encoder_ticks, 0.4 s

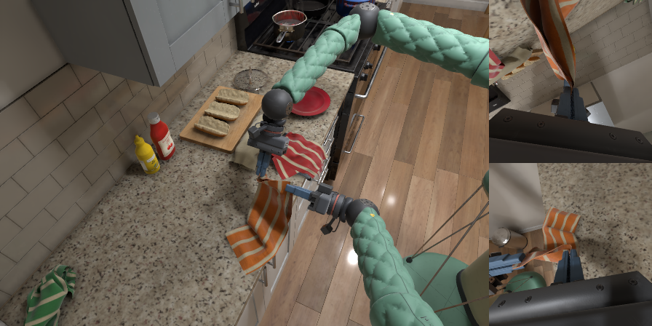R joints 94 43 -95 101 98 -53 -10, 845 -79 608, 23 51 -83, 91 -41 0, 2. L joints 102 31 -126 125 -20 -72 -100, 758 -24 600, 91 -41 0, 31 68 67, 3. Torso joints 715. Base. Camera 789 517 1366, 11 -64 -76, -99 -7 -8
3118,2542,965,3202,3158,1447,1933,2,3204,2398,617,3467,1815,1229,909,3,715,0,0,2048

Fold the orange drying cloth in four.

3073,2600,971,3239,3147,1498,1899,0,3170,2339,607,3451,1808,1173,871,1,715,0,0,2048
